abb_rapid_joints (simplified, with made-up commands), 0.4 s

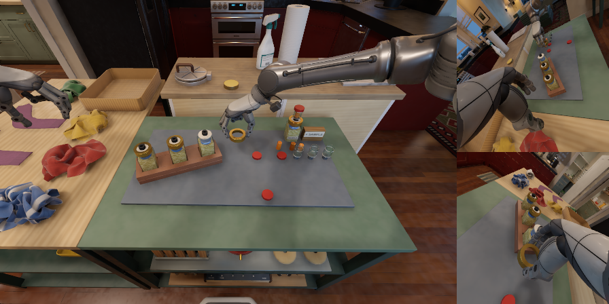R joints 96 48 -96 99 118 -36 -26, 648 -30 164, 0 -1 -100, 14 99 -1, 51, tips 13 16 134, 26 83 136, 7 83 136, -11 46 60. L joints 38 96 -22 102 124 -73 -38, 545 480 305, 0 0 -100, -54 84 0, 67, tips 12 -9 134, 25 -93 136, 7 -93 135, -11 -43 71. Torso joints 680. Base. Head 0 46. Camera 136 1 599, 69 0 -72, 0 -100 0
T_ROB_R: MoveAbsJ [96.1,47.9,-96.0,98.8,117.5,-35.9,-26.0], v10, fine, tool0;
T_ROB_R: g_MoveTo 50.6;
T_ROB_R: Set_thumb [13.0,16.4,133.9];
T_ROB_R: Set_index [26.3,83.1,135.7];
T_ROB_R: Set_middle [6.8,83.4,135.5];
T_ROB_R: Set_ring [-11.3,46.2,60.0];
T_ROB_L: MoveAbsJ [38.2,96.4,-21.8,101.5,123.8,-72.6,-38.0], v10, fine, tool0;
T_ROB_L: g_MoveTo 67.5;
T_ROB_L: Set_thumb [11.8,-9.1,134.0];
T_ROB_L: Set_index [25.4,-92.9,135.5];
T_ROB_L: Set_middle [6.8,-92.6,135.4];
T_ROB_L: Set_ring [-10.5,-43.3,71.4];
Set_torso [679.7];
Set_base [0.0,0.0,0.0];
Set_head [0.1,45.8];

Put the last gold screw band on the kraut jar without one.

T_ROB_R: MoveAbsJ [93.8,32.3,-83.7,77.9,124.9,-53.4,-45.4], v300, fine, tool0;
T_ROB_R: g_MoveTo 35.7;
T_ROB_R: Set_thumb [15.0,36.4,130.9];
T_ROB_R: Set_index [24.8,73.2,134.4];
T_ROB_R: Set_middle [6.8,73.3,133.3];
T_ROB_R: Set_ring [-11.2,46.1,60.3];
T_ROB_L: MoveAbsJ [38.1,96.4,-21.7,101.6,123.9,-72.5,-37.9], v10, fine, tool0;
T_ROB_L: g_MoveTo 67.7;
T_ROB_L: Set_thumb [11.7,-9.4,134.1];
T_ROB_L: Set_index [25.4,-93.6,135.5];
T_ROB_L: Set_middle [6.1,-93.2,135.4];
T_ROB_L: Set_ring [-10.6,-43.9,71.4];
